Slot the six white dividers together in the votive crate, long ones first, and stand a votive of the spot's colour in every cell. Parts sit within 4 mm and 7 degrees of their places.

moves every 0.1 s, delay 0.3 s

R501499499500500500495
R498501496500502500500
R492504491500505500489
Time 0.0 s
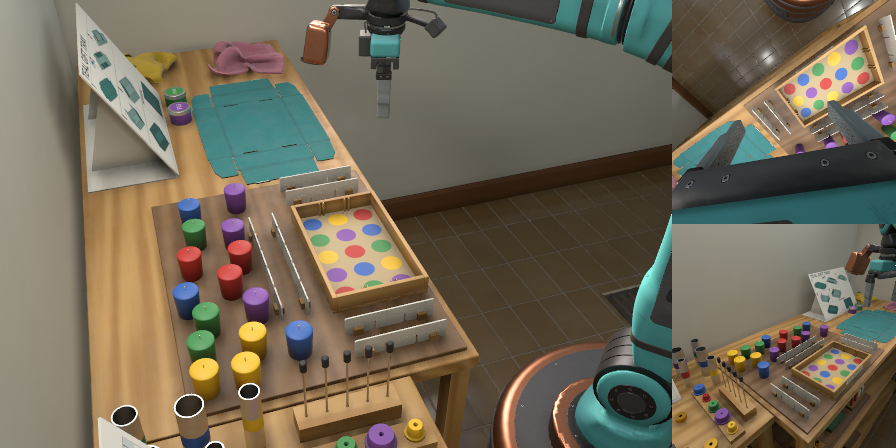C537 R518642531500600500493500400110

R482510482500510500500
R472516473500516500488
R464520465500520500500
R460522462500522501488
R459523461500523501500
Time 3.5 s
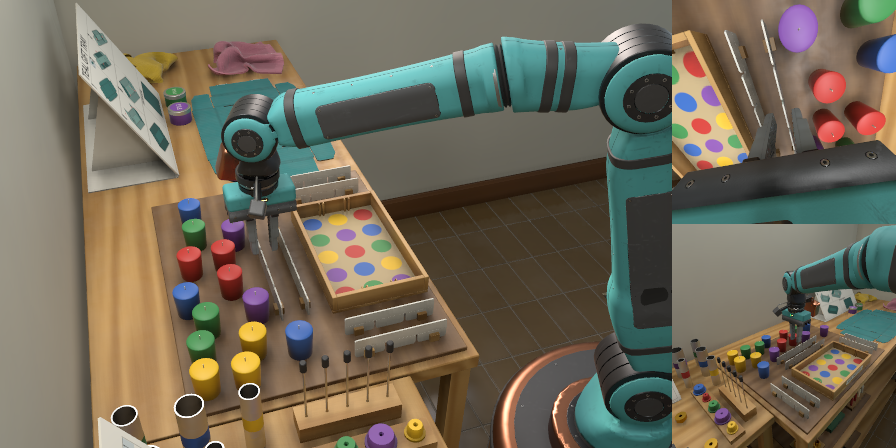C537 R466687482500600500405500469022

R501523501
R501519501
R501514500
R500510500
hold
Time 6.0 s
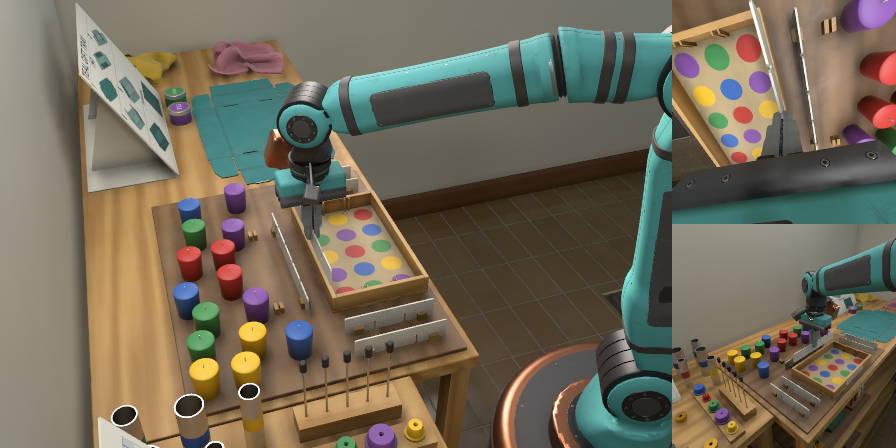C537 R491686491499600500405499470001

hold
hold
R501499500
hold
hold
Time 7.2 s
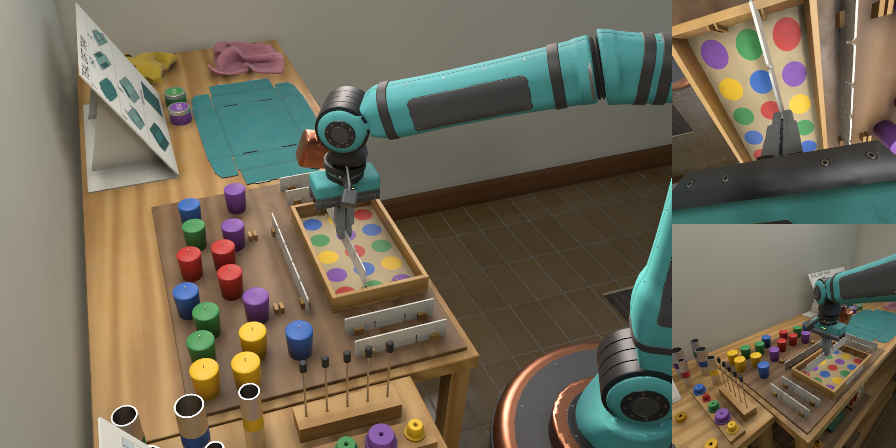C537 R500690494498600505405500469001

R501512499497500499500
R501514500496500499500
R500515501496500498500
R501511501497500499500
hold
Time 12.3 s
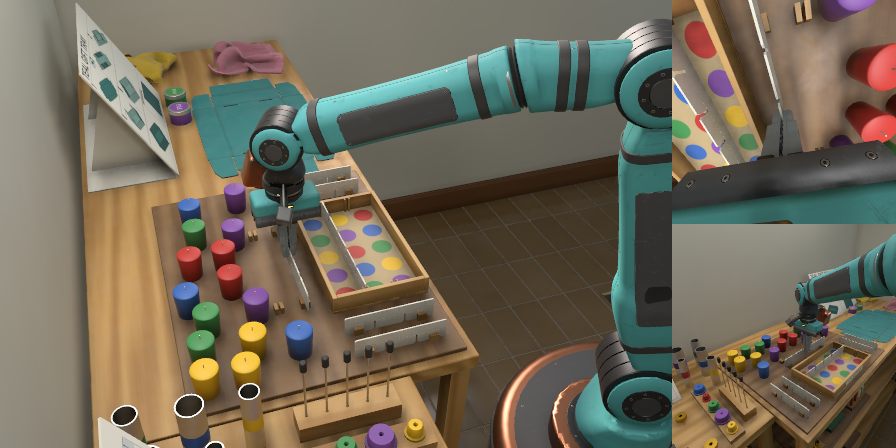C537 R475695490500600500405500469001

R561495520
R562499520
R560500520
R550500516
R536499512
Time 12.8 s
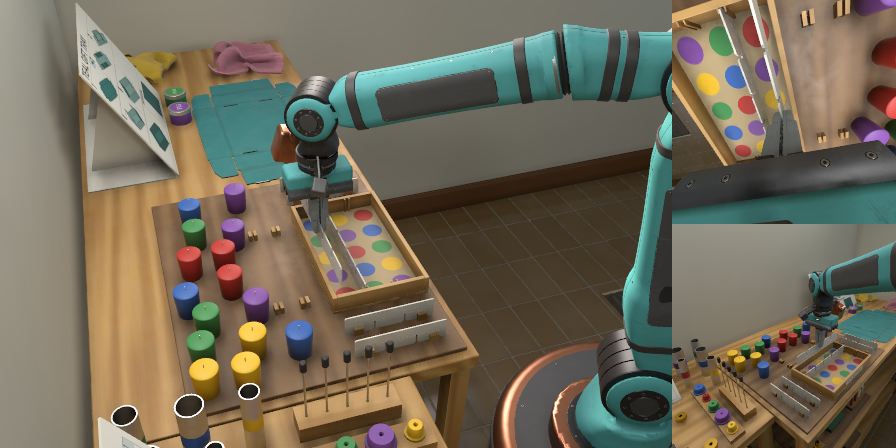C537 R494686497500600500405500469001

R520499506
R509499503
hold
hold
hold
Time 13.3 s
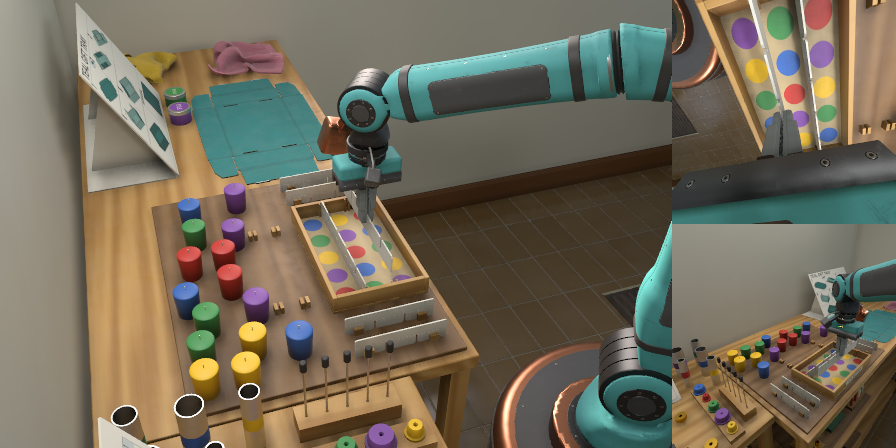C537 R510686502500600500405500469001

R502504498503500501500
R502509497505500502500
R502512496505500502500
R502511497
R502509497
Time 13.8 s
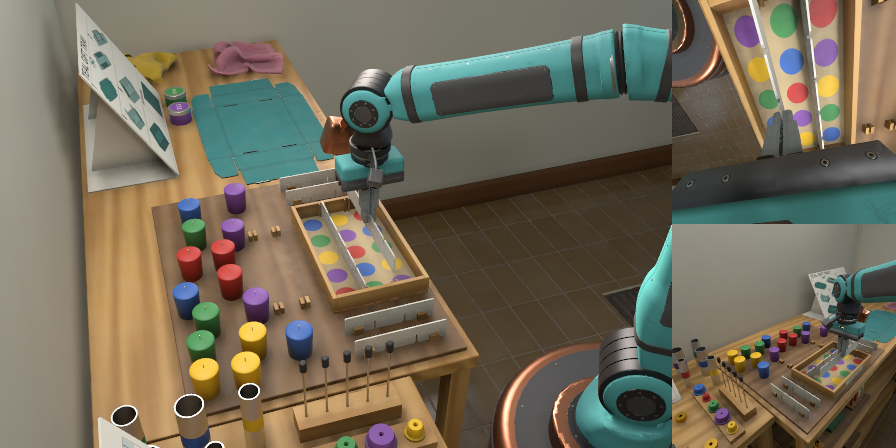C537 R511687502500600501405500469001

R502509497
R501510498499500500500
R501513499498500499500
R501515500496500499500
R501515500496500499500
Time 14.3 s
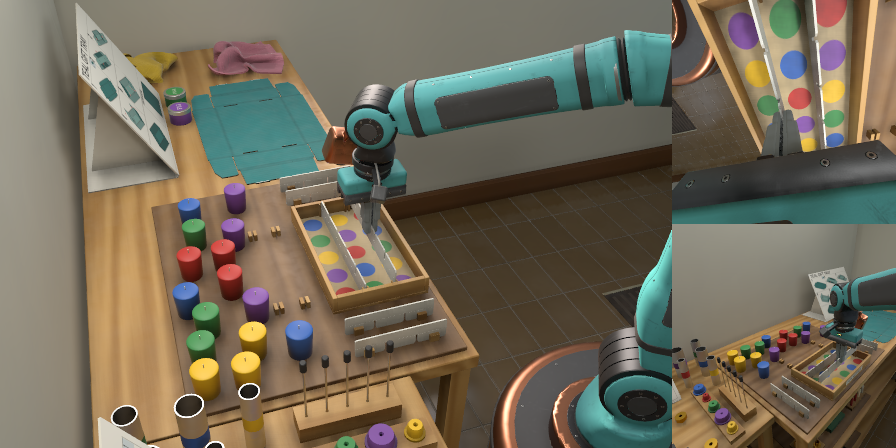C537 R511692501498600505405500469001

R501511500497500499500
hold
hold
hold
R501500500500500500521
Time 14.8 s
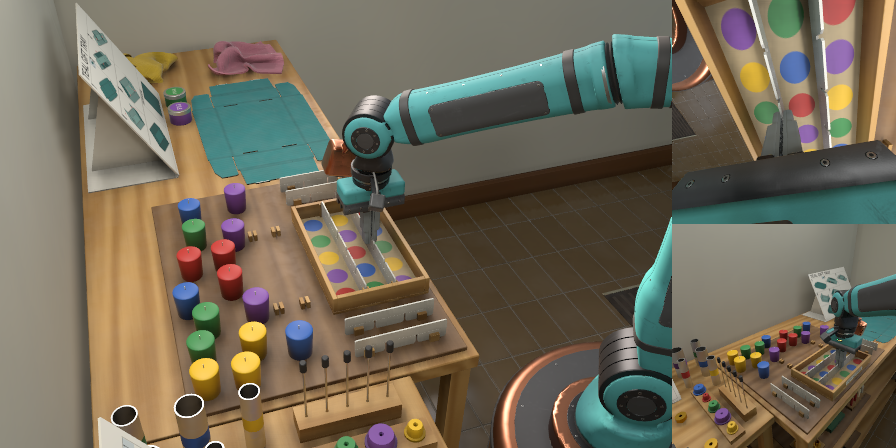C537 R511698501500600500405500469001

hold
hold
hold
R501493499
R500485499
R500476501500499500500
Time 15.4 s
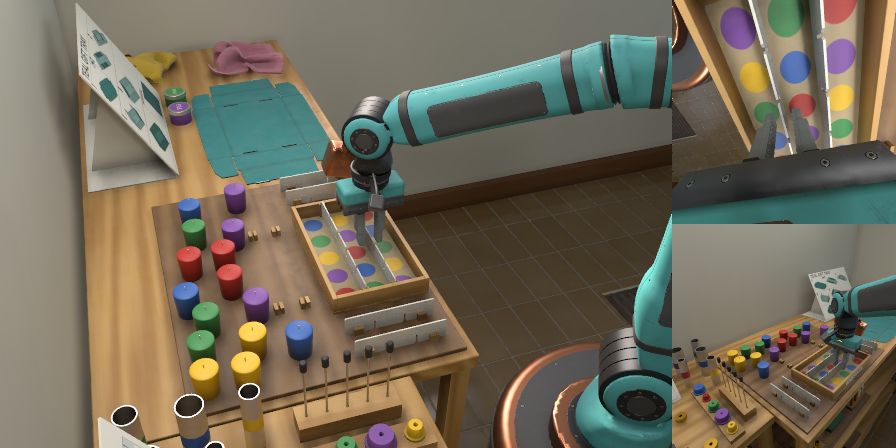C537 R512698501500600500405500469022

R498471505500496500500
R496474512500491500500
R493480518500484500500
R490488524500479500500
R489494528500477500500
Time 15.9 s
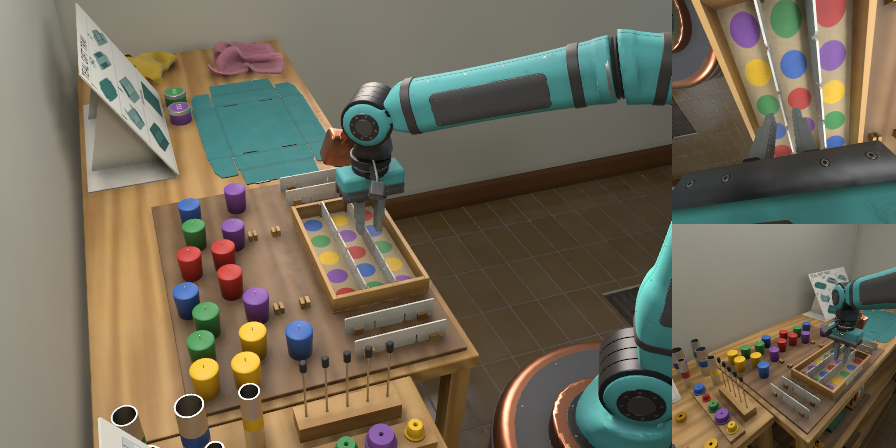C537 R511690503500600500406500466022

R488497530500476500500
R488499531500476500500
R487499531500476500500
R488499531500476500500
R488500530500476500500
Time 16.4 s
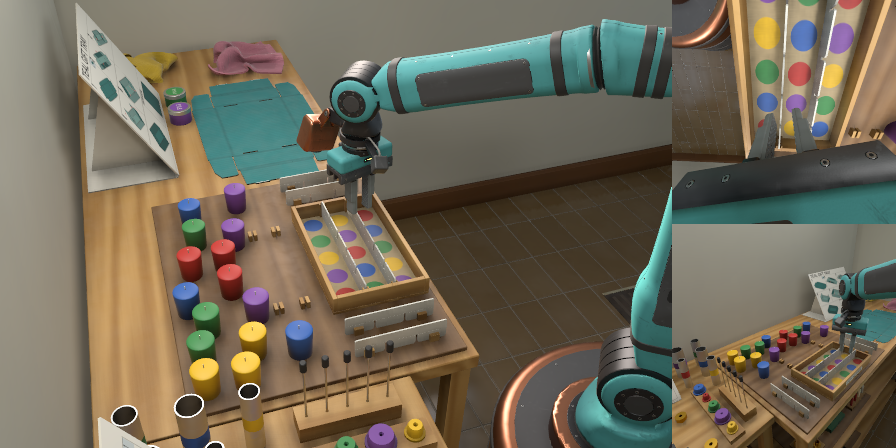C537 R507687513500600500420500441022

R488499530500475501500
R488500529501475501500
R488499530501476501500
R488500530501476500500
R487499530500476500500
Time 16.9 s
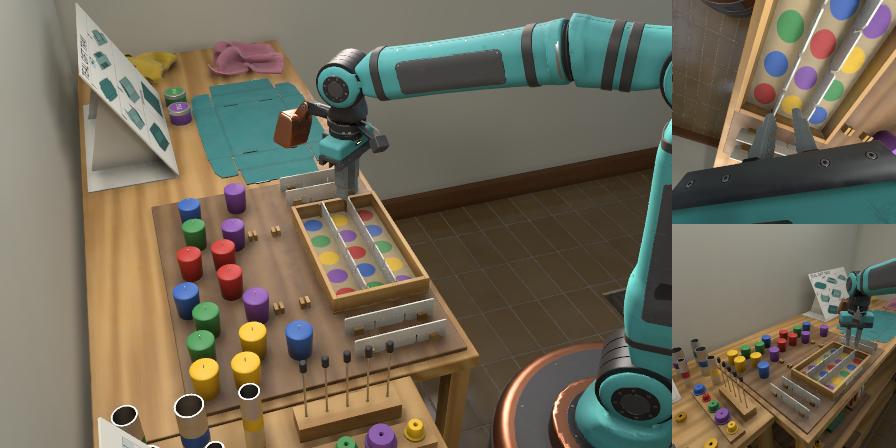C537 R501687526500600499446500416022

R488499530500476500500
R488499529500476500500
R488499529500476500500
R488500530500476500500
R488500530500476500500
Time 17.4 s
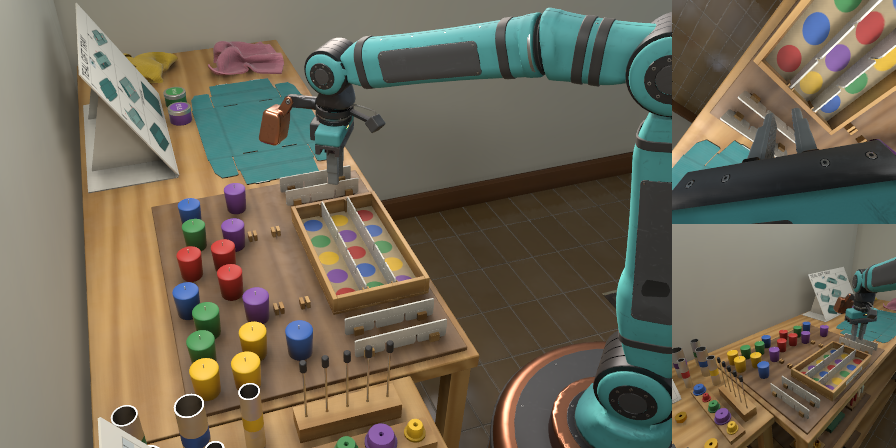C537 R495687538500600500478500402022

R488499530501475500500
R489499528501477500500
R489499525501479500500
R492499518500484500500
R496499511
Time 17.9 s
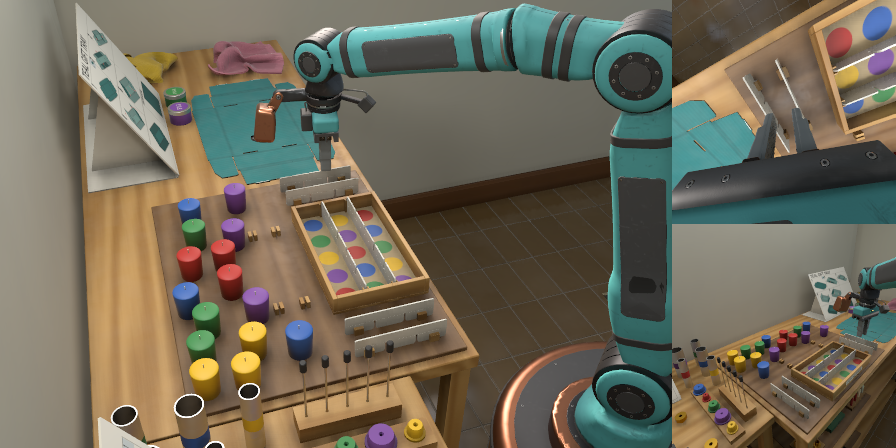C537 R490688551500600500514500401022

hold
hold
hold
hold
hold
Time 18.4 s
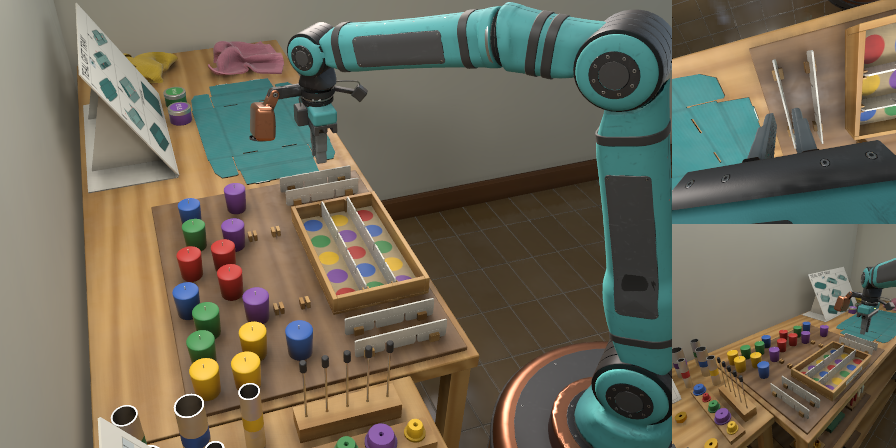C537 R487688558500600500531500405022

R501498498
hold
hold
R500498498
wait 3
R501508499
R501518498
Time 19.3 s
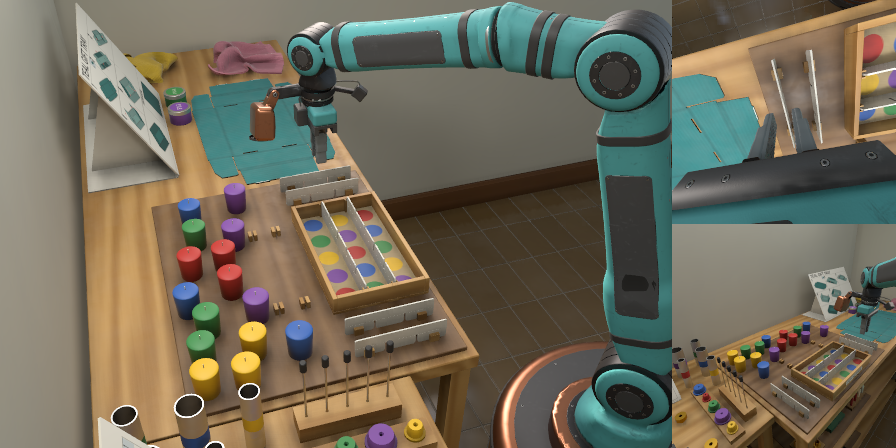C537 R487688557500600500531500405022

R501527498
R501528498
R501522499
R501514499
R500507499
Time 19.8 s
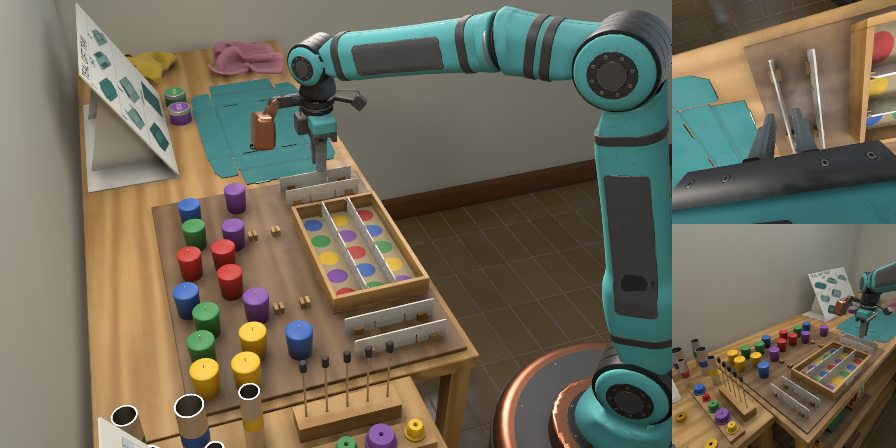C537 R487694557500600500531500405022

hold
hold
R501498499500500500478
hold
hold
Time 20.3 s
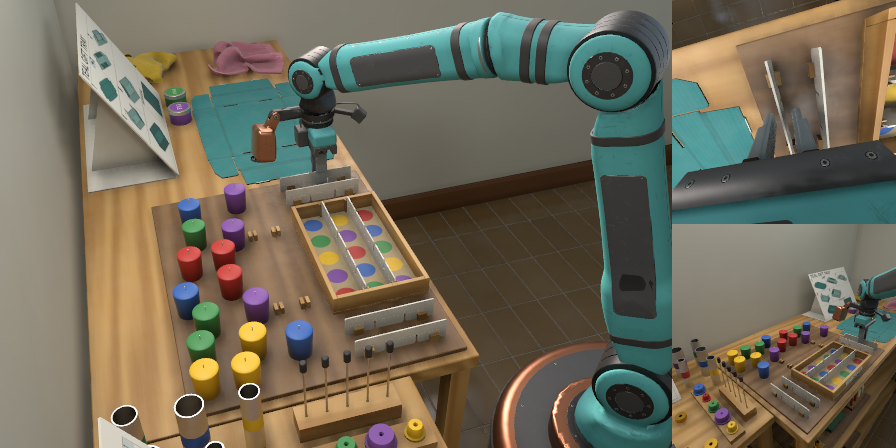C537 R487699557500600500531500405022

R501499499
R501497499
R501490499
R501480498
R503469494
R505463487
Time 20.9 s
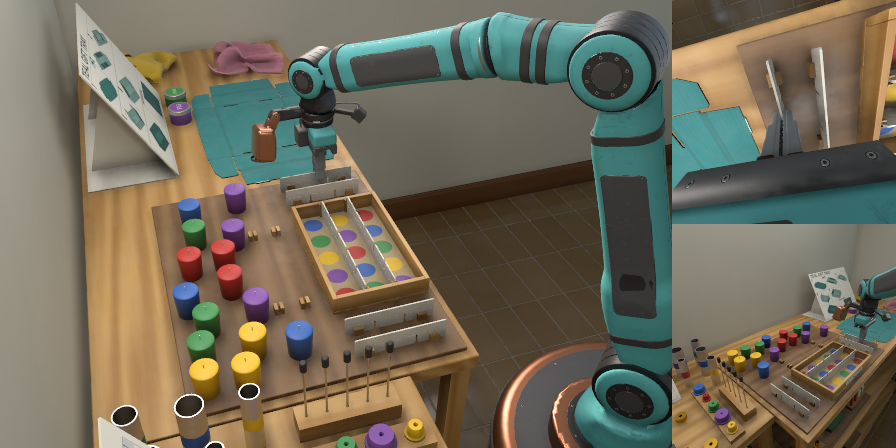C537 R487699557500600500531500405001

R511467471
R517477456
R522489442
R524496436
R524499435
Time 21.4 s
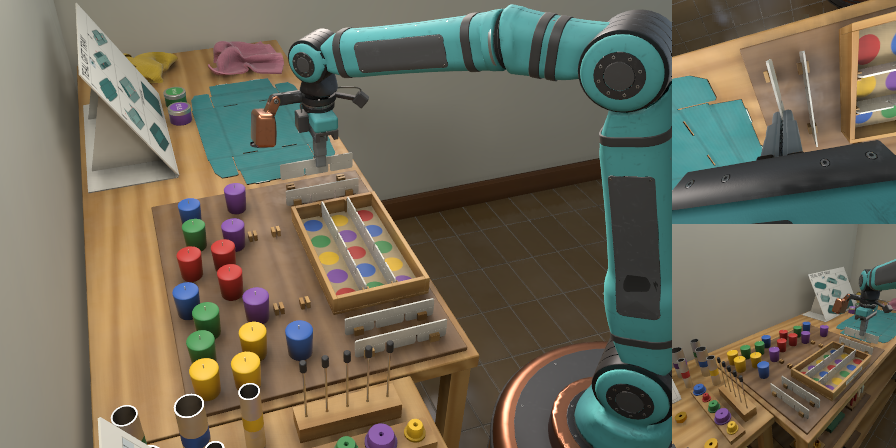C537 R489688552500600500531500405001

R523500438
R519499448
R514499461
R509499478
hold
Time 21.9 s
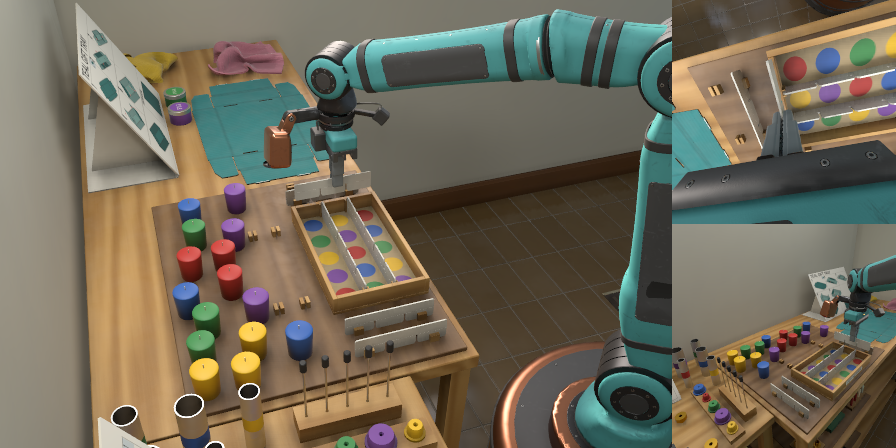C537 R498686528500600500531500405001

hold
hold
hold
hold
R500504498
R500509497
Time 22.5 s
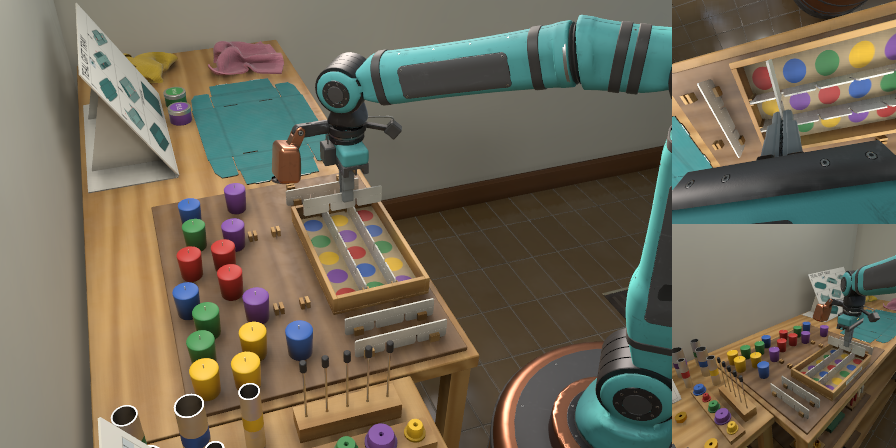C537 R501686519500600500531500405001

R500514497
R501516498
R501518499
R501518499
R501517499
R501515499
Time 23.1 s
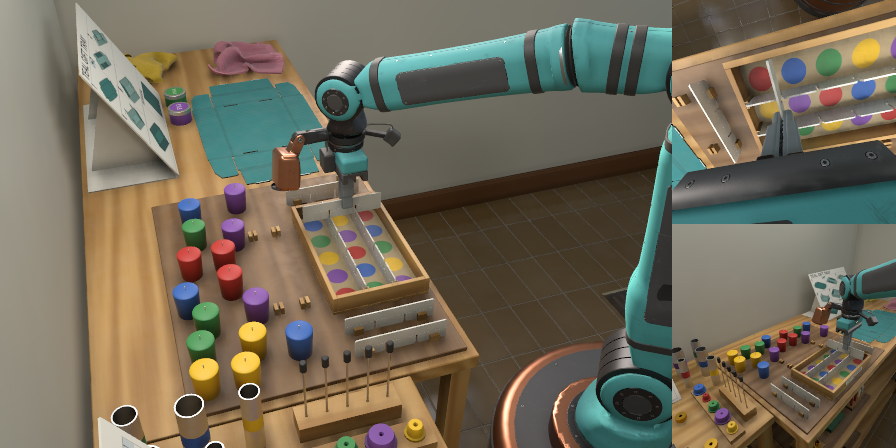C537 R501691518500600500531500405001

R501509499
hold
R501500500
hold
hold
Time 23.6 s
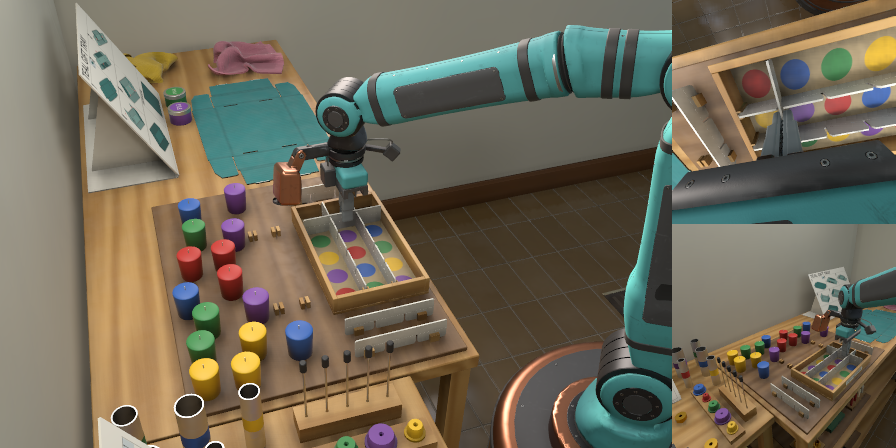C537 R501698518500600500531500405001

R501500499500500501521
hold
hold
hold
R501494500
R501486500
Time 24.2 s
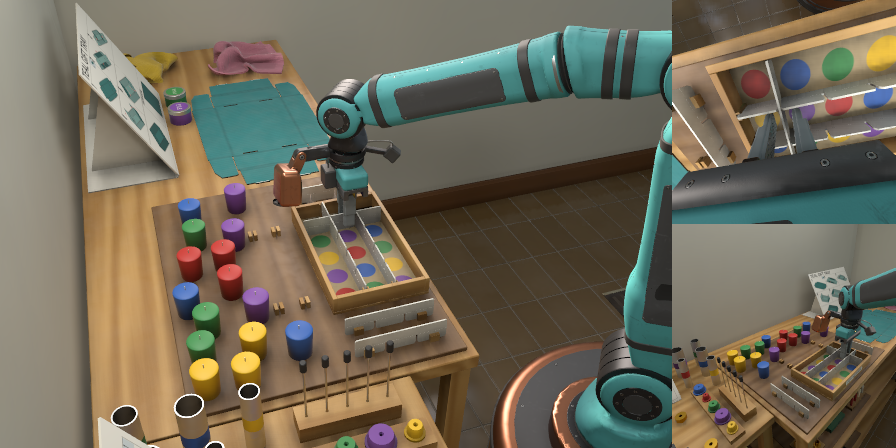C537 R501698518500600500531500405022

R499477503
R497470508
R492471521
R487480537
R482489551
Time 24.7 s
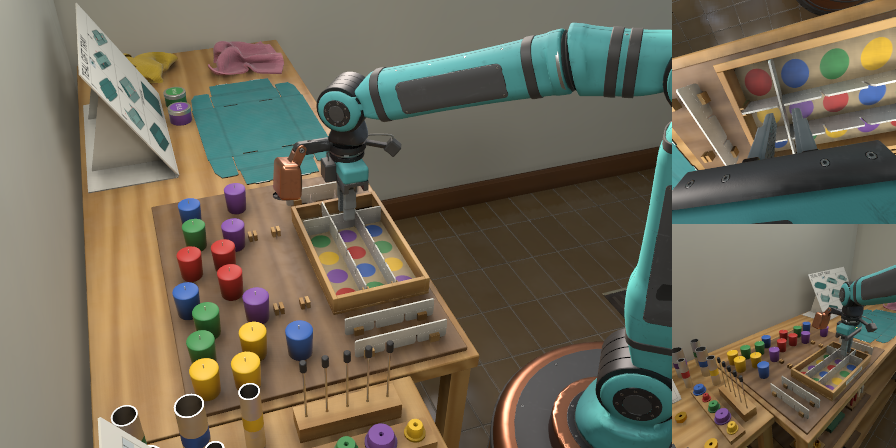C537 R501694518500600500531500405022

R480497558
R482499554
R486500543
R491500527
R496499513
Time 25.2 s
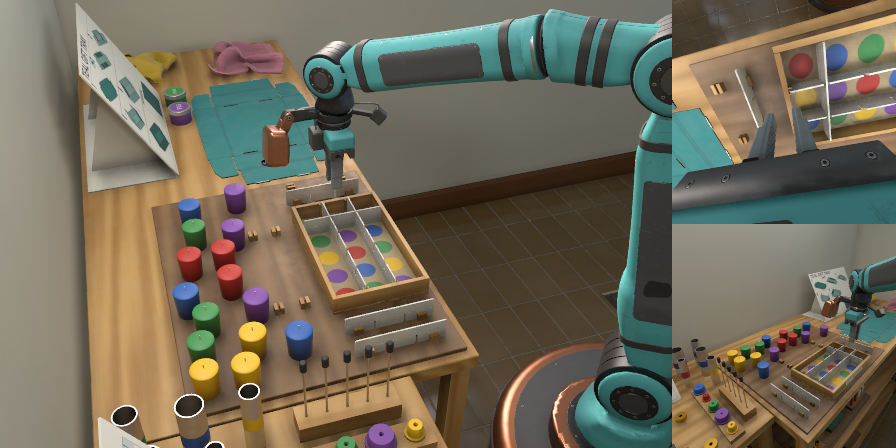C537 R494687536500600499531499405022

R499499504
hold
hold
R501508499
R500518498
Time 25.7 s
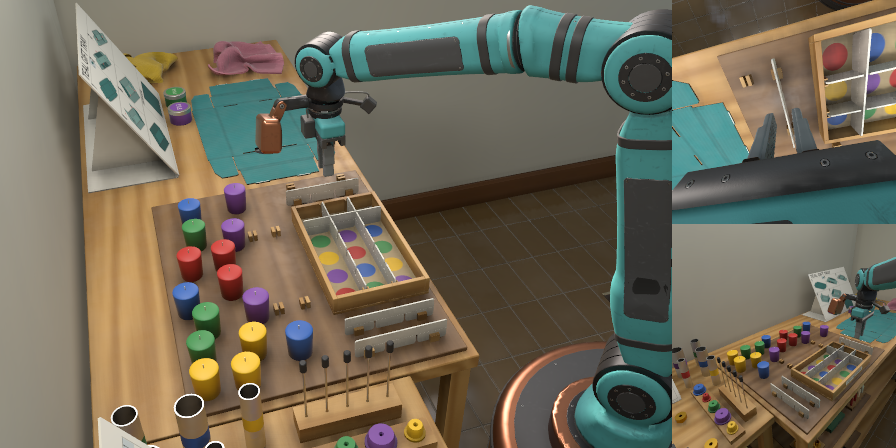C537 R491688545500600500531500405022

R500527498
R500528499
R501522499
R501514499
R501506499
hold
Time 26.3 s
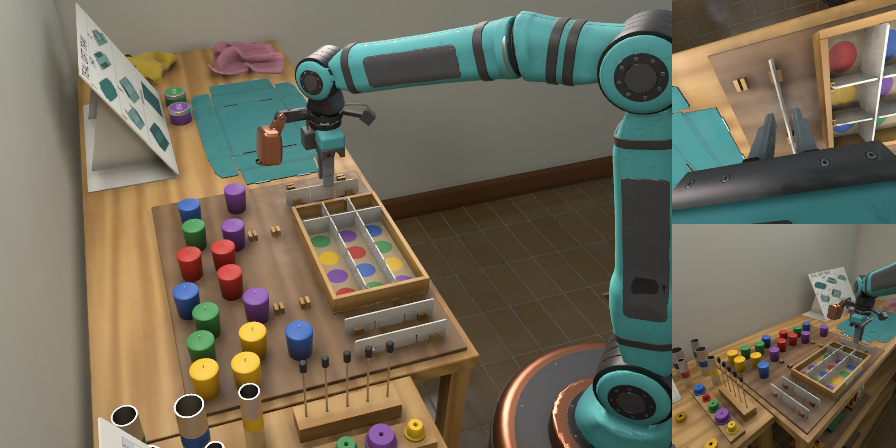C537 R491697545500600500531500405022

hold
R501499499500500500478
hold
hold
hold
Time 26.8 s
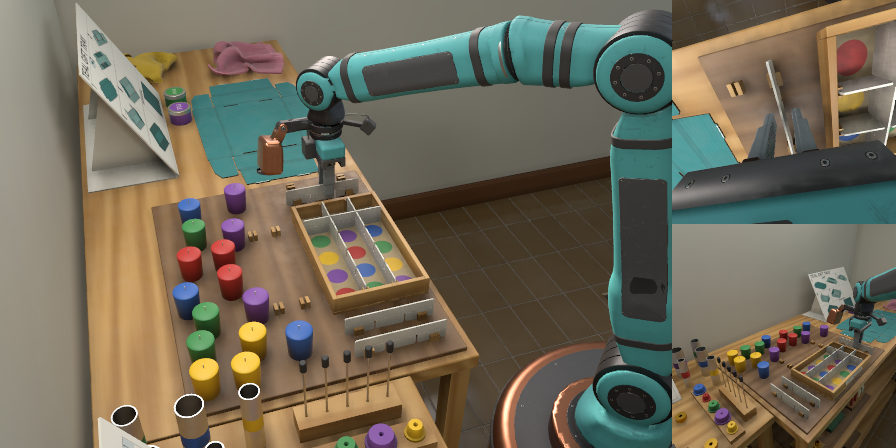C537 R491699545500600500531500405022

R500497499
R500490499
R501480498
R503468494
R506462487
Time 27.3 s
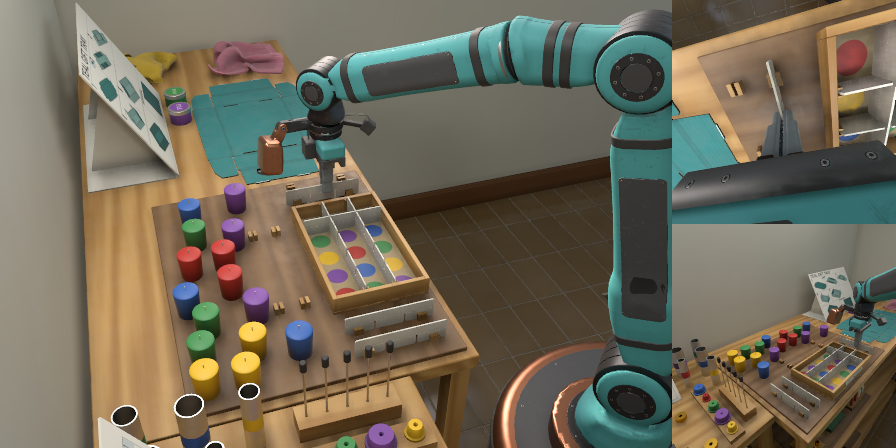C537 R491699545500600500531500405001

R511467470
R517478453
R522490440
R524496435
R525499434
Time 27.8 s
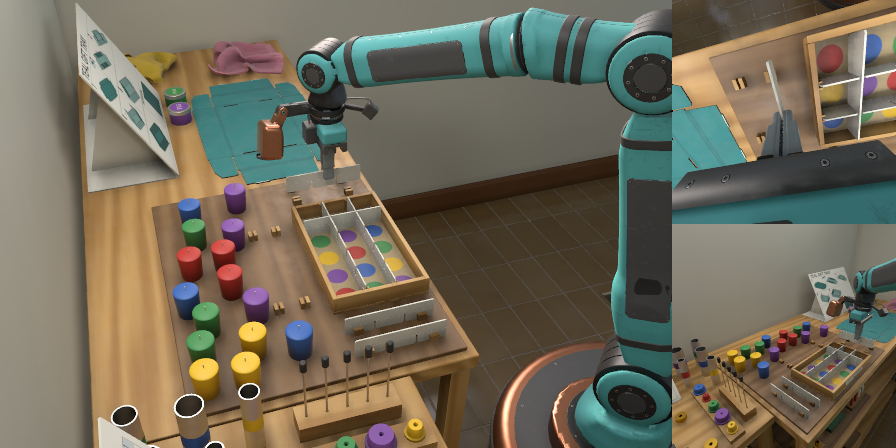C537 R492688541500600500531500405001

R523500436500500500500
R520500447
R515499461
R509499478
hold
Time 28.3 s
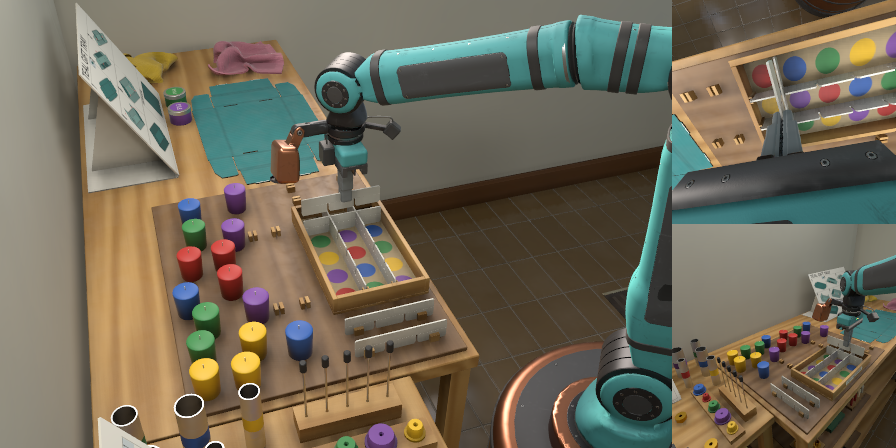C537 R502686513500600501531501405001

hold
hold
hold
hold
hold
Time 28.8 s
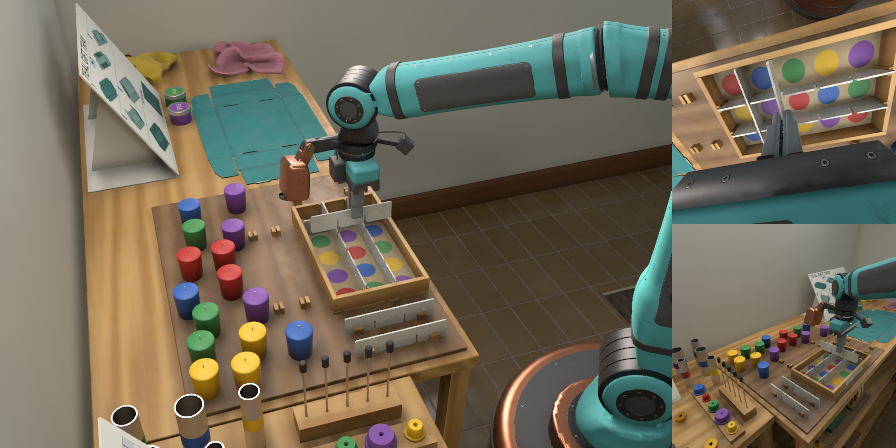C537 R505687506500600500531500405001

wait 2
R500504500
R501509500
R501515500
R501517500
R501518499
R500517499
R501516499
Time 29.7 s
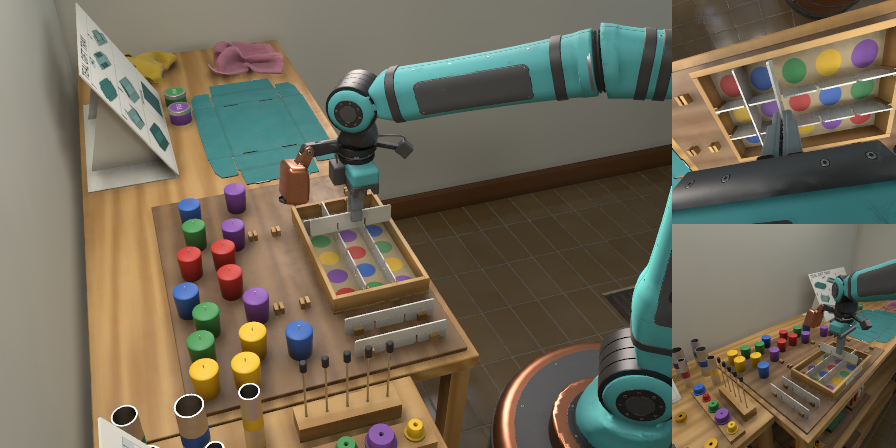C537 R505690506500600500531500405001

R501515500
R501510500
hold
hold
hold
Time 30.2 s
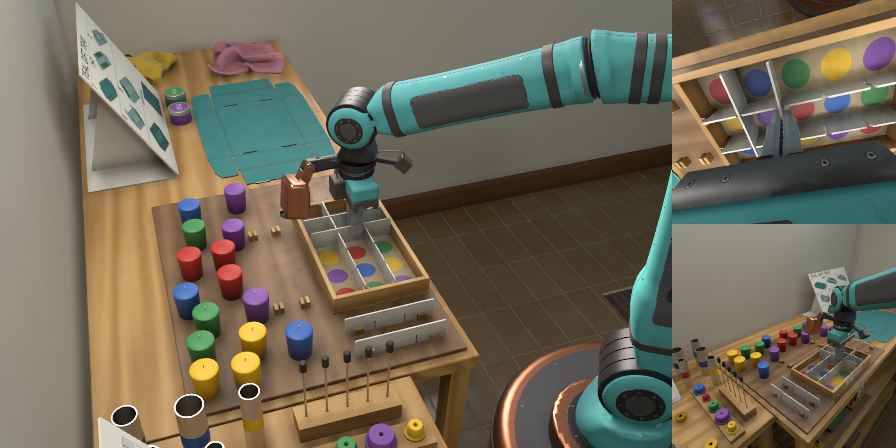C537 R505697506500600500531500405001

hold
R501500499500500500521
hold
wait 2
R501497500
R501490500
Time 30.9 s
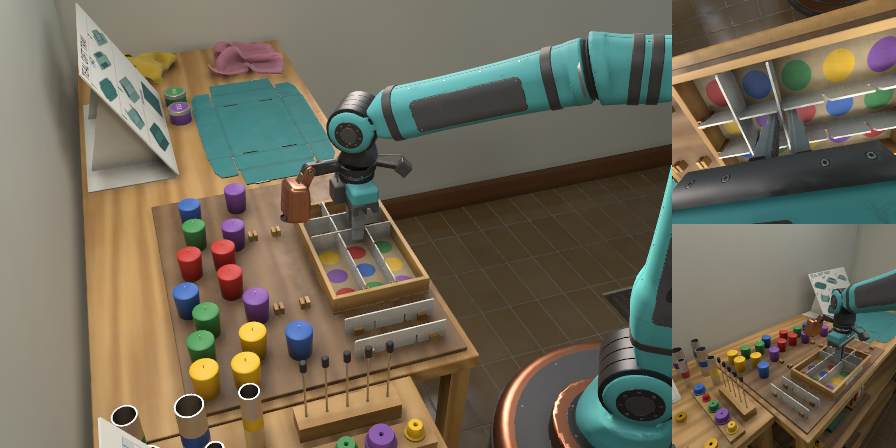C537 R505698506500600500531500405023

R501481499
R503472493
R505469483
R511475466
R516484451
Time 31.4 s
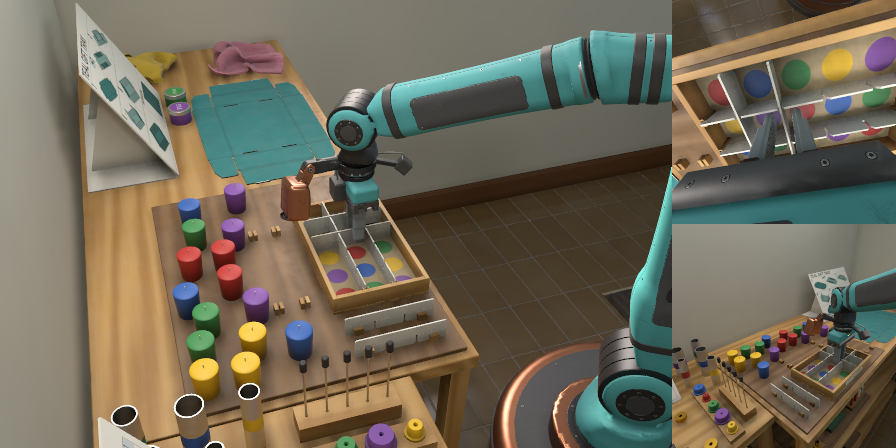C537 R505695506500600500531500405022

R519493439
R521498434
R521500433
R521500433
R521500434
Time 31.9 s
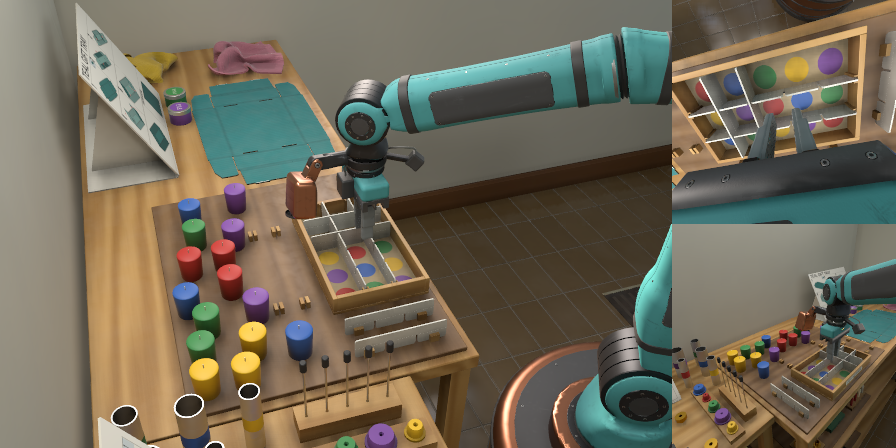C537 R510687492500600501531501405022

R521501433
R520501434
R520500436
R516500448
R513500461
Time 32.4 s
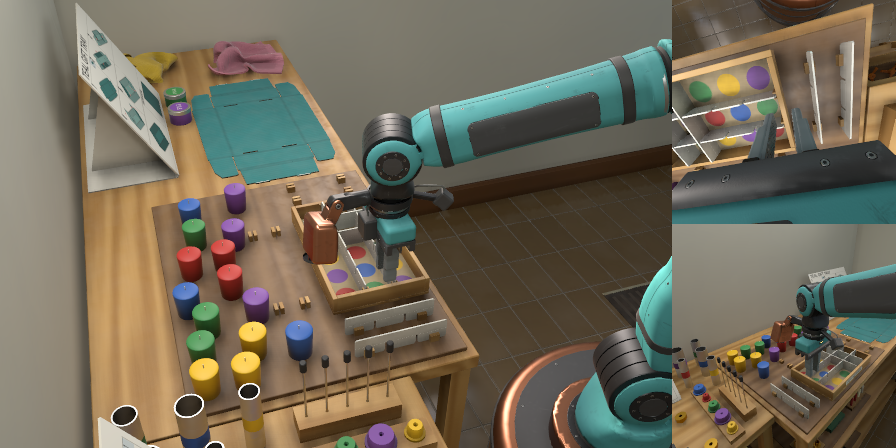C537 R519688461500600501531501405022

R507500478
hold
hold
hold
hold
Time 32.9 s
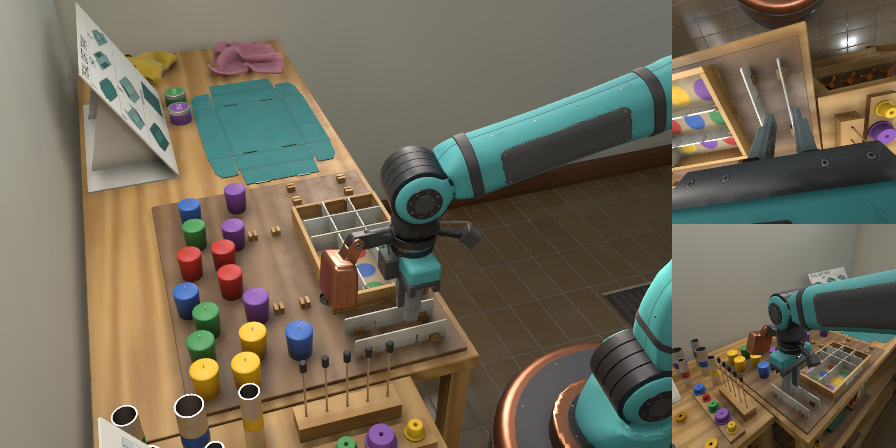C537 R524688443500600501531501405022

R501508499
R501518499
R501527499
R501528500
R500522500
R501514500
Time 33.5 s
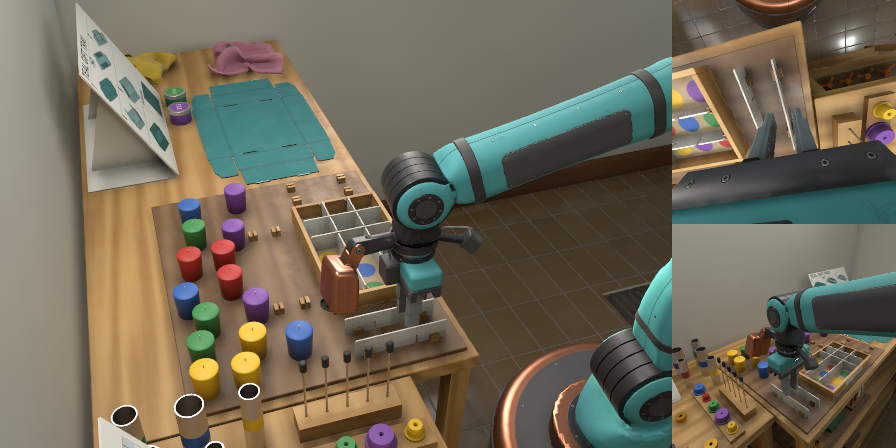C537 R524692443500600500531500405022

R501507500
R501502500
hold
R500499500500500500478
hold
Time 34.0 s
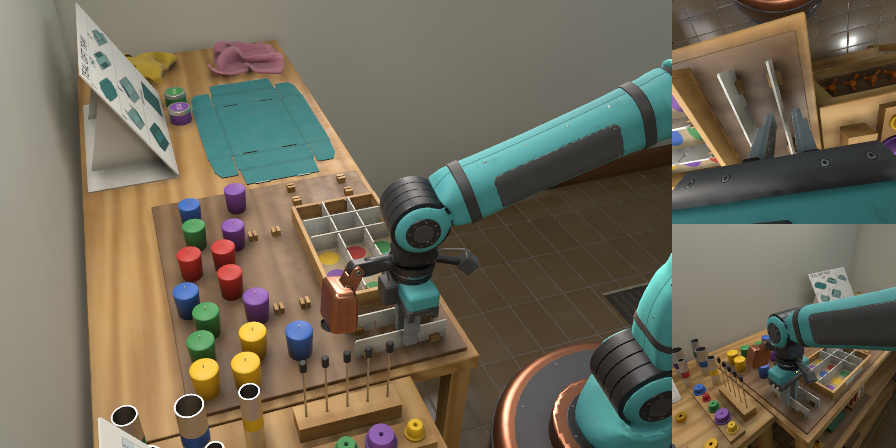C537 R524699443500600500531500405022

R501499500
hold
R501497500
R501490500
R501481501
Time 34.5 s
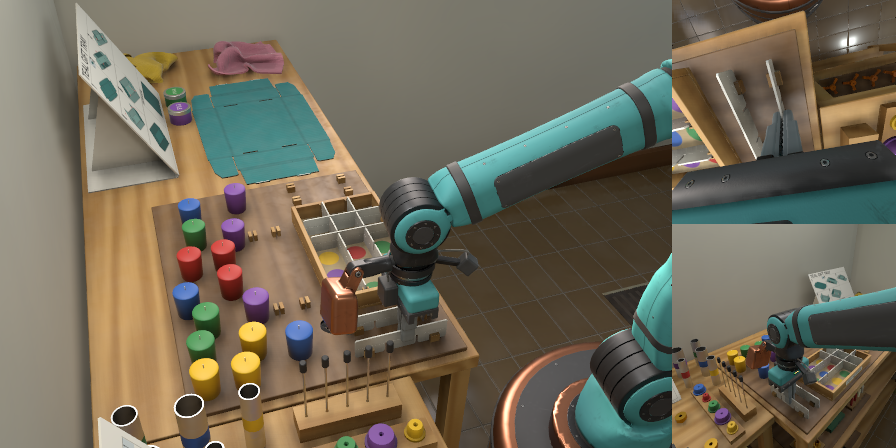C537 R524699443500600500531500405001

R500470505
R498463511
R493468527
R488478543
R484490558
